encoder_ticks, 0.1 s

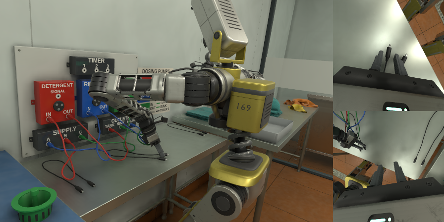R joints 146 96 -119 129 115 -95 17, 298 -307 279, 13 34 -93, 41 -87 -26, 30. L joints 86 24 -120 105 -70 45 110, 293 6 17, -36 -35 -87, -70 72 0, 31. Torso joints 377. Base. Camera -264 831 460, 54 -81 -24, -82 -57 8
3706,3137,691,3512,3352,965,2238,30,3030,2317,682,3241,1251,2563,3295,31,377,0,0,2048

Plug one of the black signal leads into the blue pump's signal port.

3705,3137,691,3512,3352,965,2238,30,3029,2315,682,3240,1251,2563,3296,0,377,0,0,2048
